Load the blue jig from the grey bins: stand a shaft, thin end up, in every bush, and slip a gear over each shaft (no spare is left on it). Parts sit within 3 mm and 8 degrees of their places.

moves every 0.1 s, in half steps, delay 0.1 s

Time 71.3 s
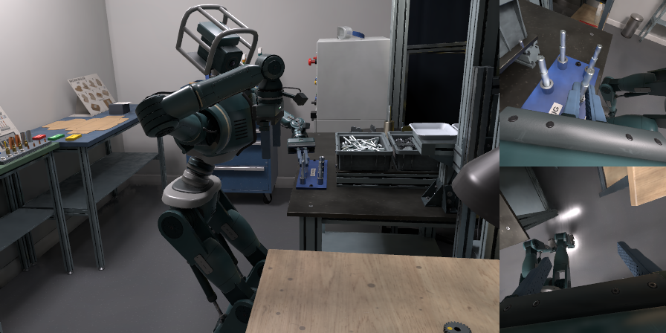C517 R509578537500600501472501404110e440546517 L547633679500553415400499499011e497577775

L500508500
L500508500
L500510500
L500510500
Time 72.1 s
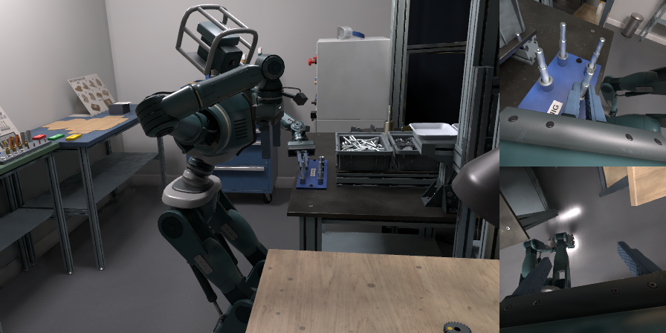C517 R509578536500600501472501404110e440546517 L547636679500553415400499499015e499577775

hold
hold
L500498500
L500486500
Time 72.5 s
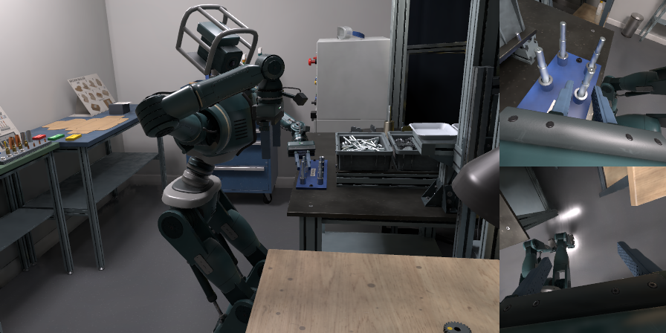C517 R509578537500600501472501404110e440546517 L547636679500553415400499499032e499577775

L500468500e488490503
L500442500e478492503
L500420500
L503406501
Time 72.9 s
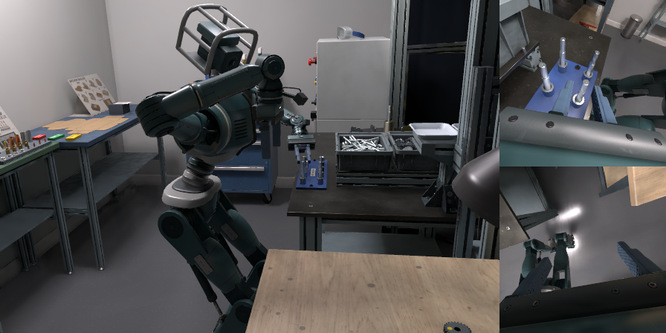C517 R509578536500600501472501404110e440546517 L547627679500553415400499499032e496575775

L504402499
L508400502
L511400502
L522404504502502496500e525504498
